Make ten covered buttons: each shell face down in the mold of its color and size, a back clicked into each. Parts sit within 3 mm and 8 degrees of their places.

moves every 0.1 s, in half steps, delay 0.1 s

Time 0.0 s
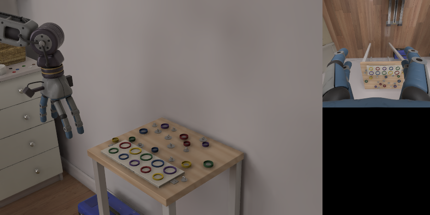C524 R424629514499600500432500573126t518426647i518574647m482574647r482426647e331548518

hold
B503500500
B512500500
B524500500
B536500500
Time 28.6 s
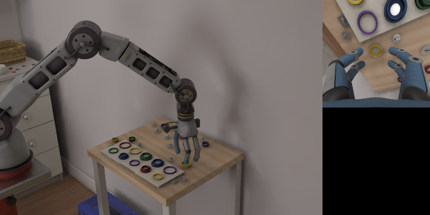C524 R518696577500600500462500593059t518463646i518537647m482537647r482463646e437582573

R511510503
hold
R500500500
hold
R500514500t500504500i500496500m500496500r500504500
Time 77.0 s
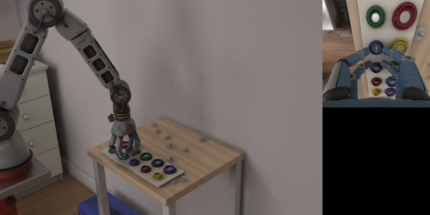C524 R459699589500600500572500569026t518479646i518521646m482519647r482481647e408557580

R510486497t500503500i500496500m500497500r500503500
R523472497t500504500i500496500
R546466494500502500500i500496500
R570470491500504500500t500502499i500495498m500494498r500506498
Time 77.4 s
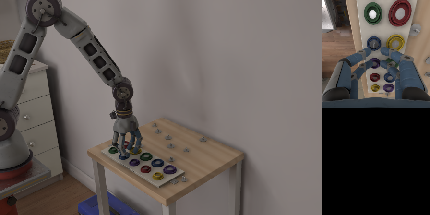C524 R463695588500600500572500569019t518483646i518517646m482516647r482484647e407556579

R587480489500504500500t500510496i500484494m500483493r500517493
R597488488500504500500t500499500i500500501m500499500r500501500
R602498488500504500500t500505499i500493498m500493498r500507498
R602506488500504500500t500496502i500508503m500508503r500492503
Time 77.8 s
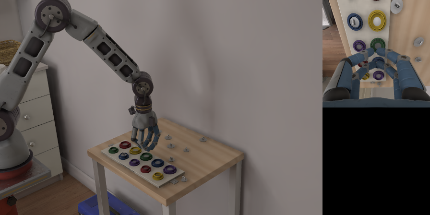C524 R482691586500600500574500567007t518487645i518510645m482508644r482492644e414561578

R597516488500504500500t500498502m500507502r500493502
R587524489499506498500
R562532493
R538534496501504497500
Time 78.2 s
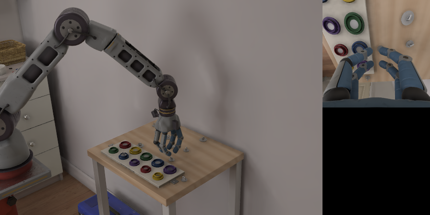C524 R502695584500600500577501564014t518485647i518515646m482515646r482485646e427572577

R517522498
hold
R500500500500500500500
hold
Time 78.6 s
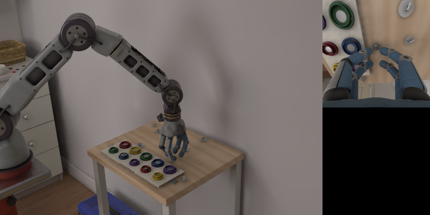C524 R505698583500600500578500563015t518485647i518516646m482515646r482485646e432576577

hold
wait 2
R500518500t500504500i500497500m500497500r500503500
R500534500t500505500i500496500m500496500r500504500
R498526501t500505500i500496500r500504500
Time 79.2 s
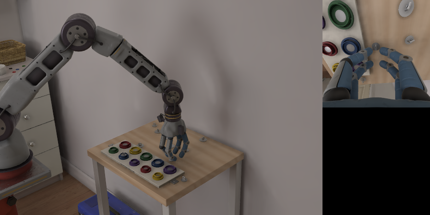C524 R506700583500600500578500563014t518485647i518515646m482515646r482485646e433577577

R500506500t500505500i500495500m500496500r500505500
Rt500505500i500495500m500496500r500504500
Rt500505500i500495500m500496500r500505500
Rt500501500i500500499m500496500r500505500
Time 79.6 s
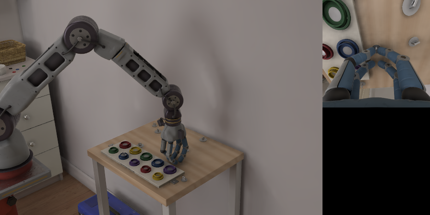C524 R506703583500600500578500563002t518492647i518510647m482510646r482490646e434579577

Rt500500499i500500499m500496500
Rt500507497i500492497m500494498r500506497
R500498500t500517491i500476488m500480488r500521488
R496482497t500526485i500464478m500467478r500533477
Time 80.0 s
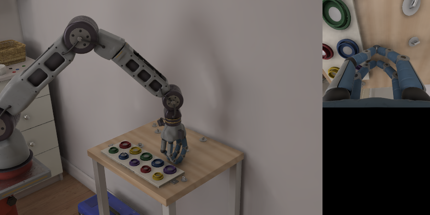C524 R506703583500600500578500563001t518493647i518510646m482507647r482494647e434579577

R489464492t500528482i500461473m500464474r500536473
R474452480r500535474
R459452467
R443460455
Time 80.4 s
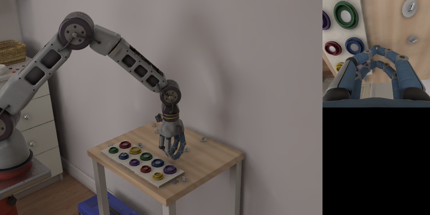C524 R503697581500600500578500563000t518495646i518508646m482505645r482496645e430574576

R432476445
R428494442
R432510447
R451522462
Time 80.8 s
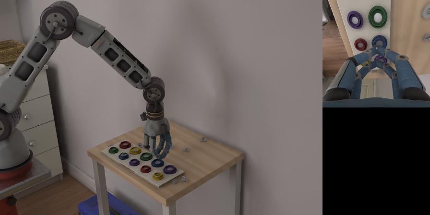C524 R489691570500600501578499563000t518495646i518508646m482505645r482496645e419564570

R470528477
R486520489
hold
hold
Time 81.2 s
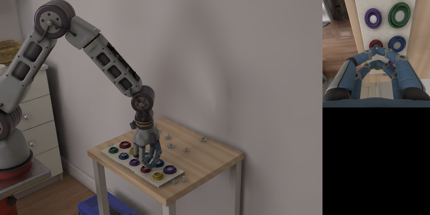C524 R481696564500600501578499563000t518495646i518508646m482505645r482496645e417563567

hold
R499514498
R499526498
R499532498
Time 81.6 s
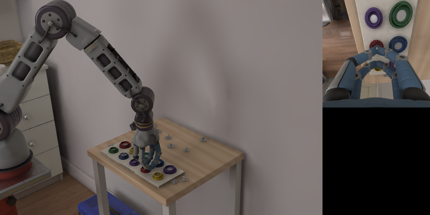C524 R481698564500600500578500563000t518495646i518508646m482505645r482496645e418564567

R500526500
R500526500
R500528500
R500528500
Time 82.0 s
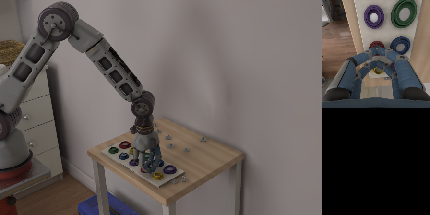C524 R481700564500600501578499563000t519496645i518509645m482505645r482496645e420565567

R498522501
R498500501
R498478501
R499476498
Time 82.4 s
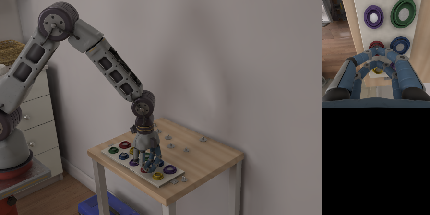C524 R481699564499600501578500563000t518496646i518509646m482505645r482496645e420565566

hold
R500498500
hold
hold
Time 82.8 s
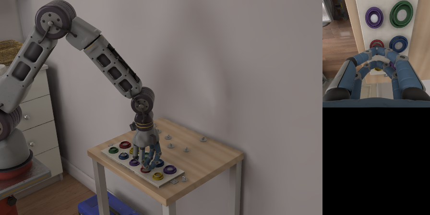C524 R481697564500600500578500563000t518496646i518509646m482505645r482496645e418564567

R500508500t500520489i500471484m500474484r500526484
R503516501t500506497i500491496m500492496r500508496
R503514501t500499500i500499500m500500501r500500501
Ri500501500m500501500r500499500
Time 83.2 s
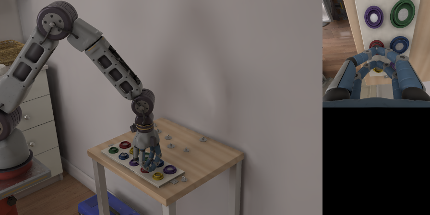C524 R481699564500600500578500563000t518494646i518509646m482506645r482495645e419564567

Rt500500499
Rt500500499i500501499m500500499r500500499
Rt500497499i500502499m500502499r500498499
Rt500491500i500507500m500507500r500493500
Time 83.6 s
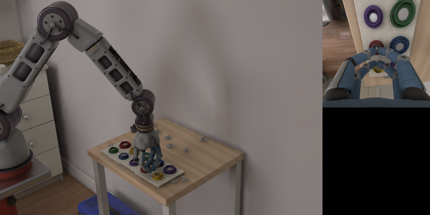C524 R481699564500600500578500563002t518493646i518511646m482508646r482493646e419565567

Rt500486501i500512501m500511501r500489501
Rt500485501i500510501r500490501
Rt500494501i500505501
Rt500501500i500501500r500497500
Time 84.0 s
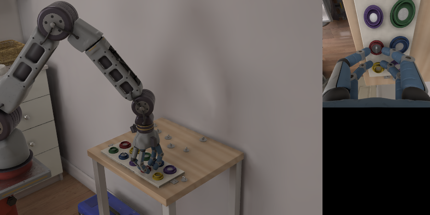C524 R481699564500600500578500563027t518478646i518521647m482518646r482483646e419565567

R502498499t500501500i500498500m500498500r500502500
R507484496t500503500i500494500m500497500
R519468493t500504500
R536466486500496500500
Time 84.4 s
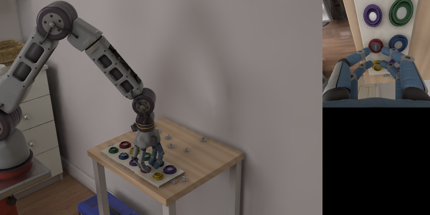C524 R482696563500600500578500563022t518480646i518518647m482517647r482484646e419564567

R554472479500492500500t500503499i500495498m500494498r500505498
R567482473500490500500t500510496i500484493m500484494r500516494
R576488468500490500500t500501500i500498500m500499500r500501500
R578498469500490500500t500505499i500493498m500494498r500506498
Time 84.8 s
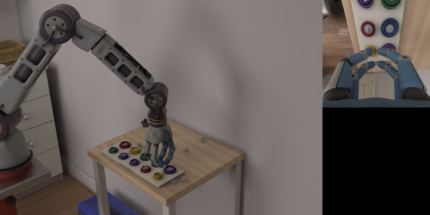C524 R495691558500600501574500567004t518488644i518508643m482507644r482492643e422567565

R578506469499490498500t500496502i500508503m500508503r500492503
R573518472499490498500i500507502
R565526474500490500500
R545532482500490500500
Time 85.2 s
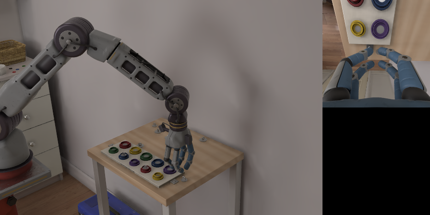C524 R511693552500600500569500573012t518486646i518513646m482513646r482486646e432577561

R526532489499490498500
R512520496m500501500
hold
hold
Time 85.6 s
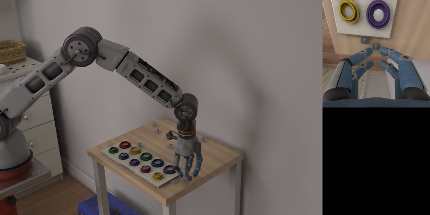C524 R517698550500600500565500576015t518485646i518515646m482515647r482485646e438584560

hold
hold
R500518500t500501500i500499500m500498500r500501500
R500534500t500504500i500496500m500495500r500504500
R500528500
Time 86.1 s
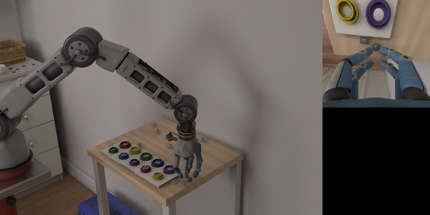C524 R517701550500600500565500576014t518485646i518515646m482515647r482485646e438585560

Rt500504500i500495500m500495500r500504500
Rt500504500i500495500m500495500r500504500
Rt500504500i500495500m500495500r500504500
Rt500504500i500495500m500495500r500504500
